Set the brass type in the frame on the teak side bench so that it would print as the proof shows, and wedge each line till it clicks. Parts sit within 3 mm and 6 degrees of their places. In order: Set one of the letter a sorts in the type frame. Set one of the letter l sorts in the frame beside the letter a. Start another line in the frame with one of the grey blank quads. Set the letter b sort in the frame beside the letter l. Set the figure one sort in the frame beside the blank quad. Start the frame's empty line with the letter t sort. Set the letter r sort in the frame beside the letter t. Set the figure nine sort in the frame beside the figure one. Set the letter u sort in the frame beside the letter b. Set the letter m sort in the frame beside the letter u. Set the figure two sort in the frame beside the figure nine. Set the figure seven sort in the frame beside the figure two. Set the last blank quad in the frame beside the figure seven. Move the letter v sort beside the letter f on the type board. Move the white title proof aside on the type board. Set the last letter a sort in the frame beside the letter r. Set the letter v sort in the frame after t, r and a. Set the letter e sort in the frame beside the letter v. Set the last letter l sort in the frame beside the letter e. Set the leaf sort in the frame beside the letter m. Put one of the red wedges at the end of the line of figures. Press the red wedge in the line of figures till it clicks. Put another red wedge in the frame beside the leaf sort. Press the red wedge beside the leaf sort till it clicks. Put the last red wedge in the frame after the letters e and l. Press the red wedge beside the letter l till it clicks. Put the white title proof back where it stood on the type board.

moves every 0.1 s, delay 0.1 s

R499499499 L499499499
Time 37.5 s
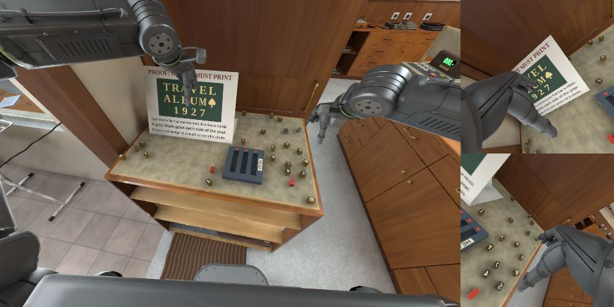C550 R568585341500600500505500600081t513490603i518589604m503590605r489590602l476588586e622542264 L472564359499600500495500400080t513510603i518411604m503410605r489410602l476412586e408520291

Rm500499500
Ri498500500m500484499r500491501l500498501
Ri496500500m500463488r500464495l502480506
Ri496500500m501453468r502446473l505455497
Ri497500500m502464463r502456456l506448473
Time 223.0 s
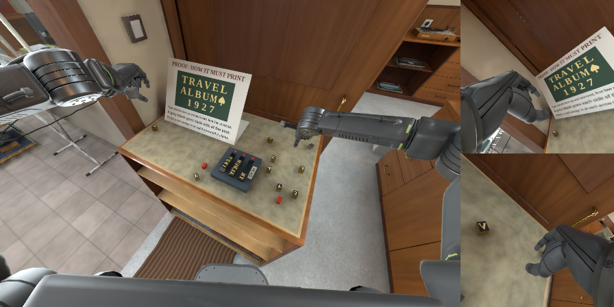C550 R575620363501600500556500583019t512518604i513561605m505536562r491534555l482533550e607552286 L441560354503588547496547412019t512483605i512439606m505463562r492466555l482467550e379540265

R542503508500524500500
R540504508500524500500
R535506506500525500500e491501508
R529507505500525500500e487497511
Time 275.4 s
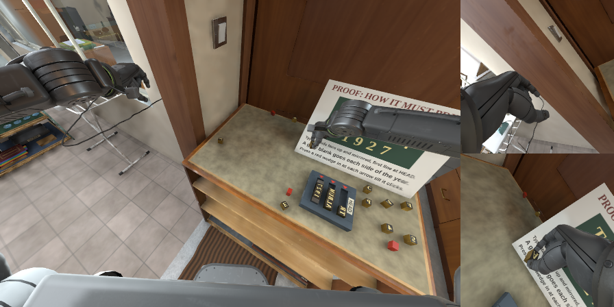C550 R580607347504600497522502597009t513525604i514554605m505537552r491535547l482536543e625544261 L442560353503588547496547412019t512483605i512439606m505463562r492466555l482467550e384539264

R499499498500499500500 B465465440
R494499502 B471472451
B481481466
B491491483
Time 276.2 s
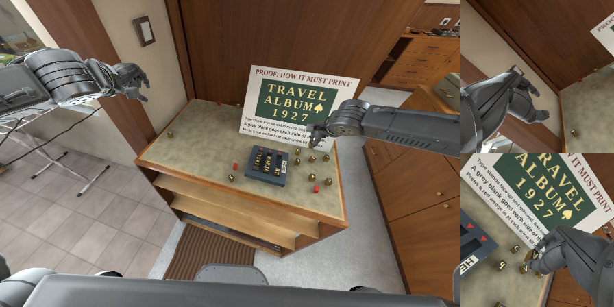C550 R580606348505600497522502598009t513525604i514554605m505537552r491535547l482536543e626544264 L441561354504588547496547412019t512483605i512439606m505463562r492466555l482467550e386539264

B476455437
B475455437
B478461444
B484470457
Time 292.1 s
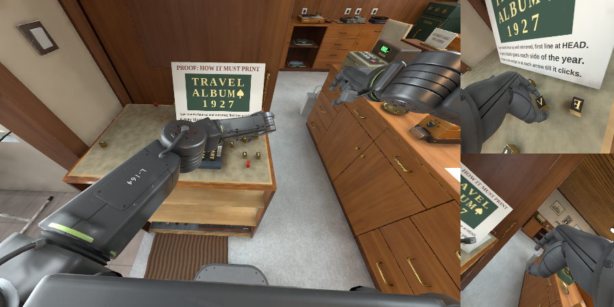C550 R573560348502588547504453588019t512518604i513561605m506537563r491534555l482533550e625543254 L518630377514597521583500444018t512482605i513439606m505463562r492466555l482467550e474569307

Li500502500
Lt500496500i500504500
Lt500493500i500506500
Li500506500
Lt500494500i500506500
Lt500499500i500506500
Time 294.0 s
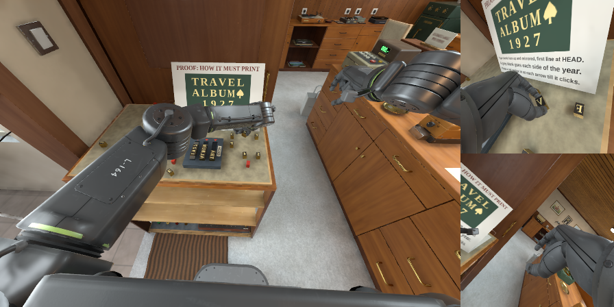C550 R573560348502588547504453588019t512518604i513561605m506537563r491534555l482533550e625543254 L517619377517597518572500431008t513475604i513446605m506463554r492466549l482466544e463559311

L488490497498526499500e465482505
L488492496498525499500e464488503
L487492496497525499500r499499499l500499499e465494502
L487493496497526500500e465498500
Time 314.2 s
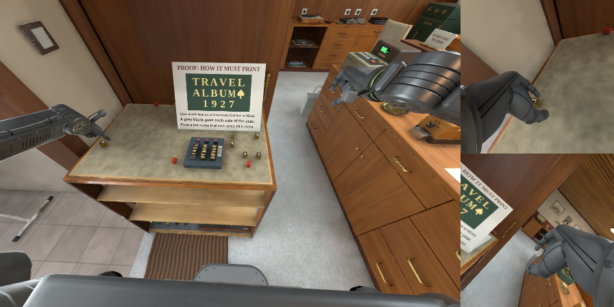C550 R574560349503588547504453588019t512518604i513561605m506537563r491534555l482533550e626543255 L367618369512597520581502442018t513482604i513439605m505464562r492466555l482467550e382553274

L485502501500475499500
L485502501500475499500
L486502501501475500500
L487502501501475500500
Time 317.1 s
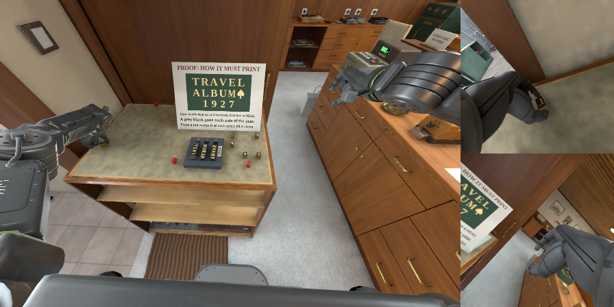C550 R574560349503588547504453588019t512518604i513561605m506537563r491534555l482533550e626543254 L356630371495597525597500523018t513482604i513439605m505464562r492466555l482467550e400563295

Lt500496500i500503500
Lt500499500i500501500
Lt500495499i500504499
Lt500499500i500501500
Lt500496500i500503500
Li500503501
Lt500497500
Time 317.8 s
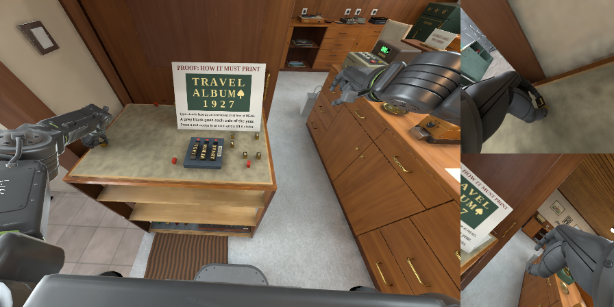C550 R574560349502588547504453588019t512518604i513561605m506537563r491534555l482533550e626543254 L356630371495597525597500523011t513477604i513443605m505464562r492466555l482467550e400563295

Lt500497500i500504500
hold
Lt500492498i501509497m500500498r500500498l500499499
Lt501487496i502514495m500500497l500500498
Lt501486495i502514495r500500497l501500498
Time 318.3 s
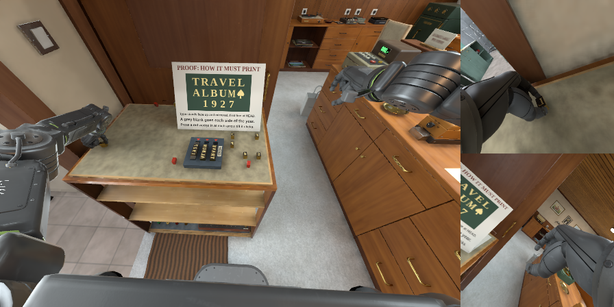C550 R574560349503588547504453588019t512518604i513561605m506537563r491534555l482533550e626543254 L356630371495597525597500523008t513476604i513445605m505464561r492466555l482467549e400563295

L501493499t501485496i502514496m500500497l501500498
L501487499r500500498l501500498
L500478498m500500497r500500498l500500498
L501472498500502500500r500500498l500500498
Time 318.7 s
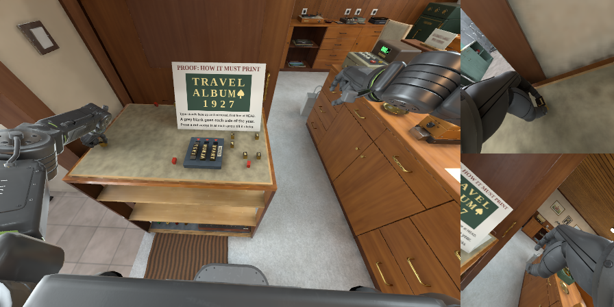C550 R574560349503588547504453588019t512518604i513561605m506537563r491534555l482533550e626543254 L356628371495597525597500523008t513475604i513446605m506464558r492466552l483467547e399561294

L505470497500508500500
L512471495499515500500m500500497r500500498l500500498
L520473493499521499500e475477473
L527475491499523498500e476477471
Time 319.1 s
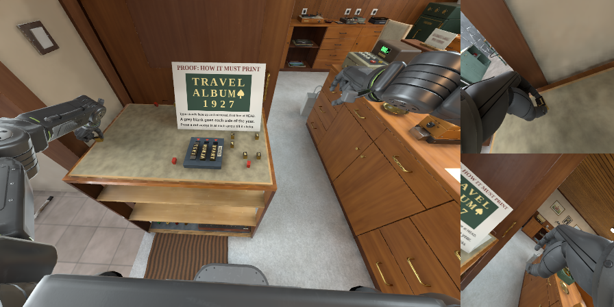C550 R574560349502588547504453588019t512518604i513561605m506537563r491534555l482533550e626543254 L358619370497597525599500513008t513475604i513446605m506463555r492467550l482467544e392555288

L532478490499524498500m500499499r499499498l500499499
L535481490499525497500
L537483491499525497500
L538485491499525497500
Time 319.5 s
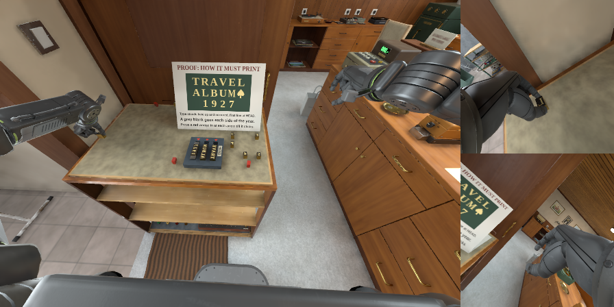C550 R574559349502588547504453588019t512518604i513561605m506537563r491534555l482533550e626543254 L368612368505597524599498487008t513475604i513445605m506463553r491466548l482466543e385549279

L539488492499524497500
L539490492499524497500m500500499r500499499l500499500
L540492493499525497500
L540493493500525497500
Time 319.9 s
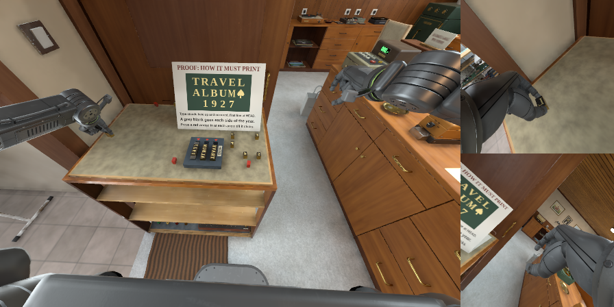C550 R574559349502588547504453588019t512518604i513561605m506537563r491534555l482533550e626543255 L381608365513597520592495461008t513475604i513445605m506463553r491465547l482466543e382549273

L540495493500525497500e495498490
L540497493500525497500
L539498494500525497500
L539500494501525497500
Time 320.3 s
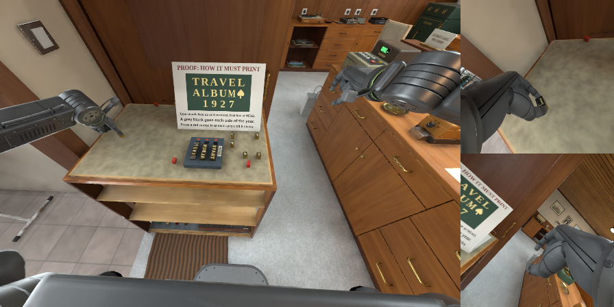C550 R574560349503588547504453588019t512518604i513561605m506537563r491534555l482533550e626543255 L394607363521597515578493437008t513475604i513445605m506463552r491465547l482465543e380549270

L539501494501524498500
L539502494501524498500
L539502495501525498500
L539503495502525498500
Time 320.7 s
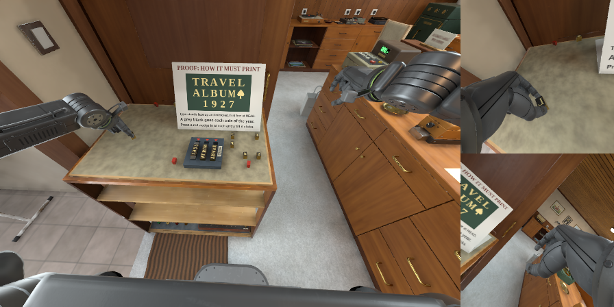C550 R574560349503588547504453588019t512518604i513561605m506537563r491534555l482533550e626543255 L406608362526596509558492419008t513475604i513445605m506463552r491465547l482465543e380550269

L538504495502525498500
L538505494502524499500e503499506
L538505494502524499500e504499508
L538505494502524499500e505497509
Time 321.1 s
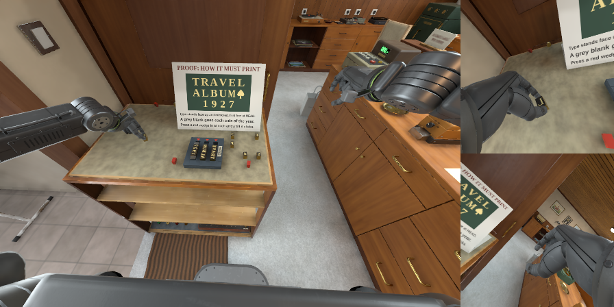C550 R574560349503588547504453588019t512518604i513561605m506537563r491534555l482533550e626543255 L418609360529596503533493406008t513475604i513445605m506463552r491465547l482465543e380550270

L538506494502524499500
L538506494503524499500
L538506493503524500500
L538506493503525500500
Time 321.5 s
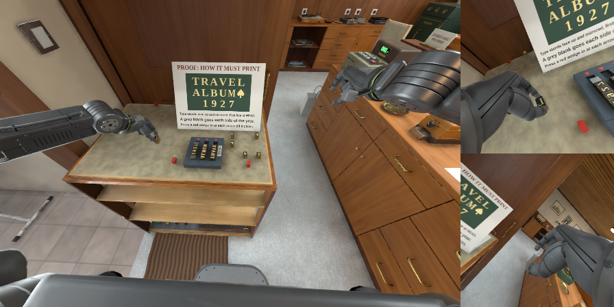C550 R574559349502588547504453588019t512518604i513561605m506537563r491534555l482533550e626543255 L431611358530595498507495400008t512475604i513445605m506463552r491465547l482465543e382549273

L537506493502525500500
L535507493502523500500
L525505495502516500500
L514502497501509500500
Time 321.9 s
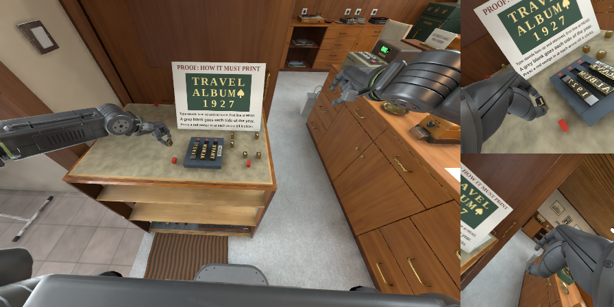C550 R574559349503588547504453588019t512518604i513561605m506537563r491534555l482533550e626543255 L442613356528596492480497402008t512475604i513445605m506463552r491465547l482465543e384550277

hold
L501499498
hold
hold
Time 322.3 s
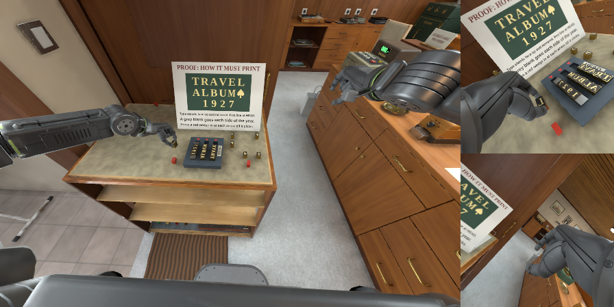C550 R574559349502588547504453588019t512518604i513561605m506537563r491534555l482533550e626543255 L445614356527596491475498403008t512475604i513445605m506463552r491465547l482465543e385550278

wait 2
B499504495
B498512485
B498522473
B497531463
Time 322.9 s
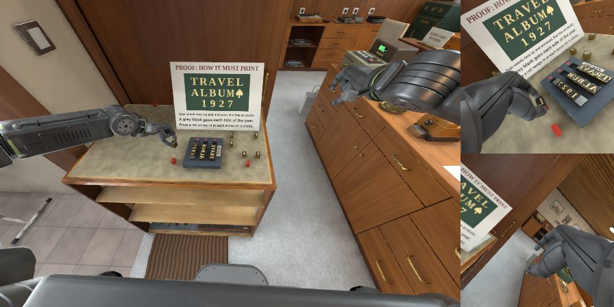C550 R574560349502588547504453588019t512518604i513561605m506537563r491534555l482533550e624543253 L444614356527596491475498403008t512475604i513445605m506463552r491465547l482465543e382550279

B496539454
B495546445
B495552436
B495558430
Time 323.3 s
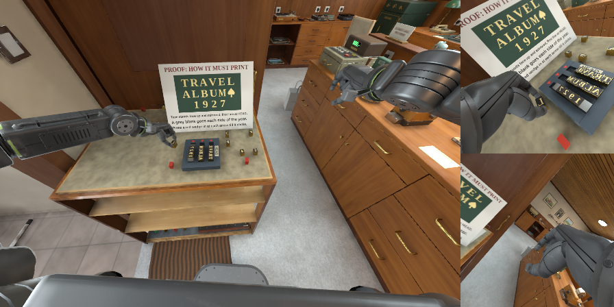C550 R574559349502588547504453588019t512518604i513561605m506537563r491534555l482533550e624543251 L444614356527596491475498403008t512475604i513445605m506463552r491465547l482465543e383550281

B496562425
B496565421
B495567418
B495568418
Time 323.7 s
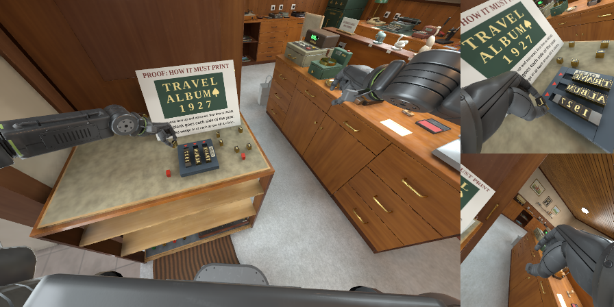C550 R574559349502588547504453588019t512518604i513561605m506537563r491534555l482533550e623543251 L444614356527596491475498403008t512475604i513445605m506463552r491465547l482465543e383550282

B495567419
B496565422
B496561426
B496556431
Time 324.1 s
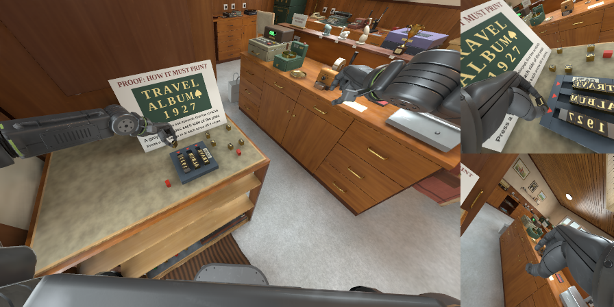C550 R574559349502588547504453588019t512518604i513561605m506537563r491534555l482533550e624543252 L445614356527596491475498403008t512475604i513445605m506463552r491465547l482465543e384550282

B495551438
B496545446
B496537455
B497528465
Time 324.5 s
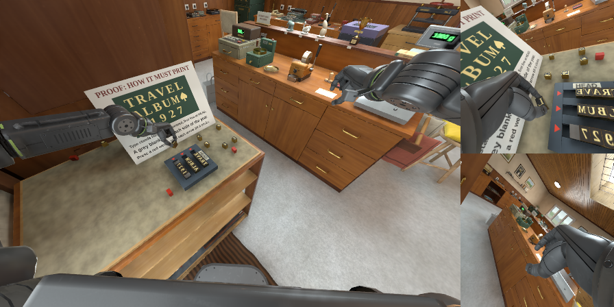C550 R574559349503588547504453588019t512518604i513561605m506537563r491534555l482533550e625543253 L445614356527596491475498403008t512475604i513445605m506463552r491465547l482465543e384550280

B497520476
B499511487
hold
hold
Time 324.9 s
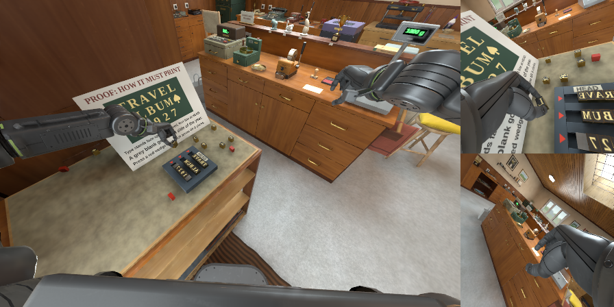C550 R574559349503588547504453588019t512518604i513561605m506537563r491534555l482533550e627543255 L445614356527596491475498403008t512475604i513445605m506463552r491465547l482465543e386550278

hold
hold
hold
hold
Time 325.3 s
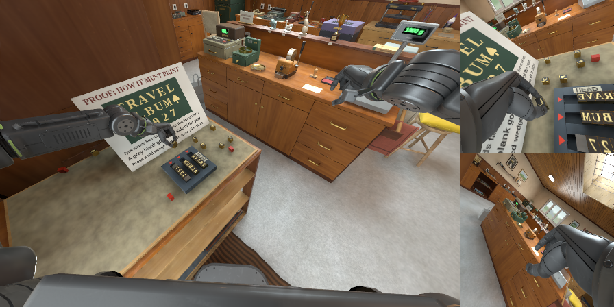C550 R574559349502588547504453588019t512518604i513561605m506537563r491534555l482533550e626543255 L444614356527596491475498403008t512475604i513445605m506463552r491465547l482465543e384550278

hold
hold
L506498497501507500500
L512497496501515500500
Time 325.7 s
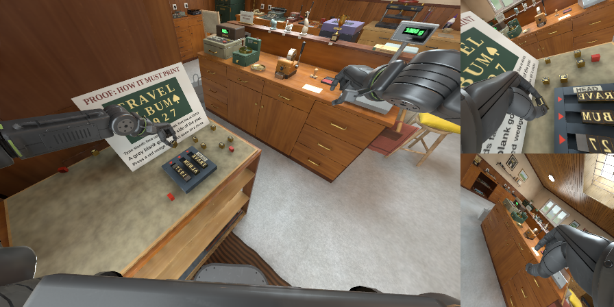C550 R574559349502588547504453588019t512518604i513561605m506537563r491534555l482533550e626543255 L445614356527596491474498403008t512475604i513445605m506463552r491465547l482465543e385550278

L519500495502521500500
L524503495502524500500
L529507495502524500500
L531509495502524501500
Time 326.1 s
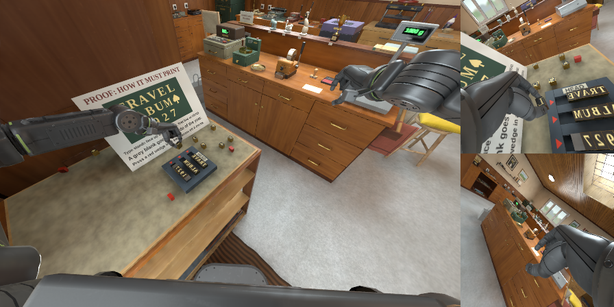C550 R574559349503588547504453588019t512518604i513561605m506537563r491534555l482533550e626543255 L451615354524596486451499413008t512475604i513445605m506463552r491465547l482465543e387552282

L530511494502522501500
L526512494501519501500
L517509495501513500500
L509504497501507500500
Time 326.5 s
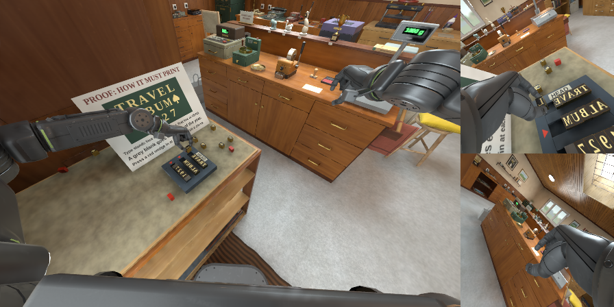C550 R574559349502588547504453588019t512518604i513561605m506537563r491534555l482533550e626543254 L460618352519597482433500426008t512475604i513445605m506463552r491465547l482465543e391555287

hold
L501499498
hold
hold
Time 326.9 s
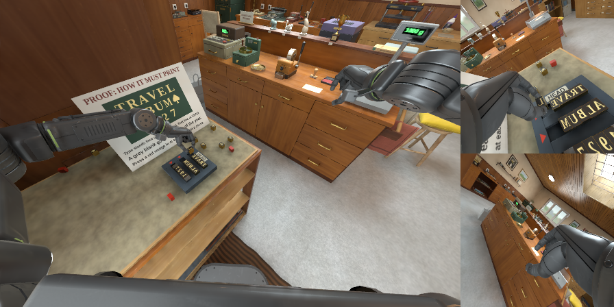C550 R574559349502588547504453588019t512518604i513561605m506537563r491534555l482533550e626543254 L461619352519597483431500427008t512475604i513445605m506463552r491465547l482465543e392556287

L500506499495500504500e509496508
L500511499491500507500
L500513499491500507500
L501510499
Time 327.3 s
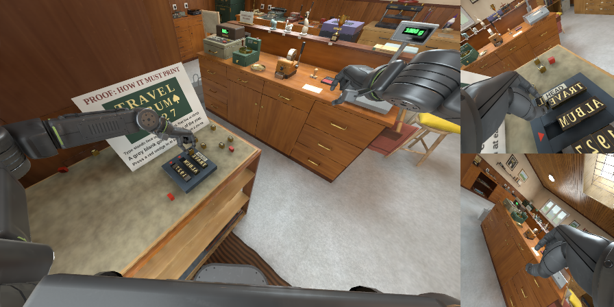C550 R574559349503588547504453588019t512518604i513561605m506537563r491534555l482533550e626543255 L461622352514596476431492428008t512475604i513445605m506463552r491465547l482465543e394555290

L501506500499500501500
L501504499503500498500
L499504498506500496500
L498506496507500494500
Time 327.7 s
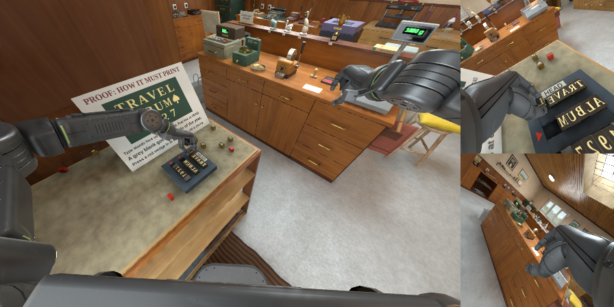C550 R574559349502588547504453588019t512518604i513561605m506537563r491534555l482533550e626543254 L461624352514596477432493428008t513475604i513446605m506463552r491465547l482465543e394556290

L499506495506500495500
L501505495
hold
L502501498
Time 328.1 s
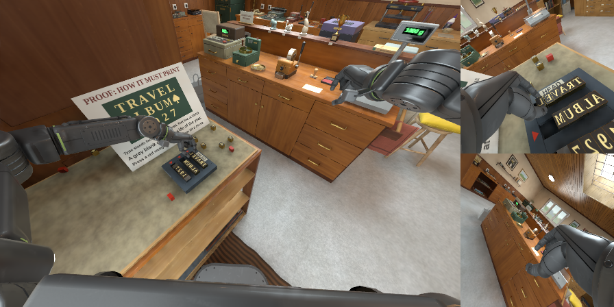C550 R574559349502588547504453588019t512518604i513561605m506537563r491534555l482533550e626543254 L461626351518597481431499427008t512475604i513446605m506463552r491465547l482465543e393558288

L501500498
hold
hold
Lt502489497i502511497r500499500
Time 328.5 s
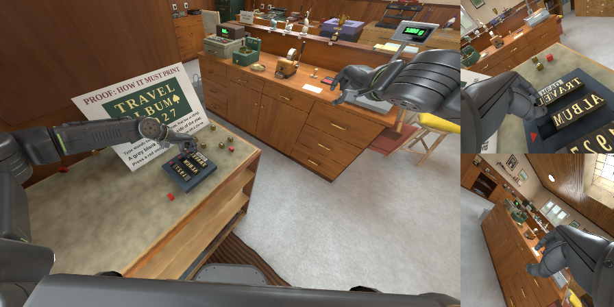C550 R574559349502588547504453588019t512518604i513561605m506537563r491534555l482533550e626543254 L461626351519597482431499427010t512476605i513444606m506463552r492465547l482465543e392558288

Lt501496499i501504499
Lt500501500i500499500r500501500
Lt500501500i500499500r500501500
Lt500502500i500498500
Lt500502500i500498500
Lt500504500i500497500
Li500498500m500500502r500500501l500500501
Lm500501505r500501503
Lm500501507l500502504
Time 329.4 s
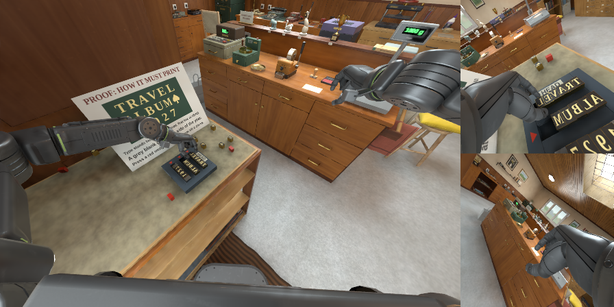C550 R574559349502588547504453588019t512518604i513561605m506537563r491534555l482533550e626543254 L461626351519597481431499427016t512480605i513441606m506463553r492465548l482465543e392558288

L500498499m500501506r500501505l500501503
L500493499m500500505r500500504l501501505
L500485499m500500502
L500474499m500500502r500500503l501501502
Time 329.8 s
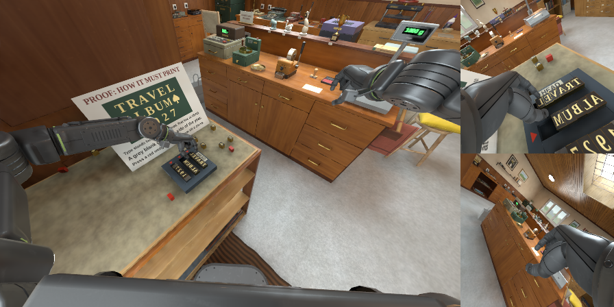C550 R574559349502588547504453588019t512518604i513561605m506537563r491534555l482533550e626543254 L461625351519596481431499427016t512481605i513440606m506464561r492466553l482467548e392557288

L498464500t500502500i500498500r500500502l500500501
L488456502501499501500l500500501e493481491
L476450504503498502500
L464448506504497503500
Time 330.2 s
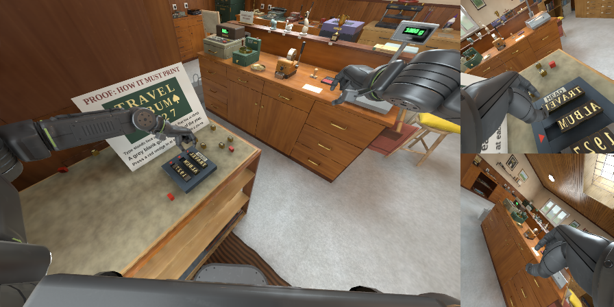C550 R574559349502588547504453588019t512518604i513561605m506537563r491534555l482533550e626543254 L460614352518597482432500427018t512482604i513439606m506464562r492466555l482467550e390552285

L457447506504497503500
L452448505503497503500
L449449504503497502500
L447450503503497502500
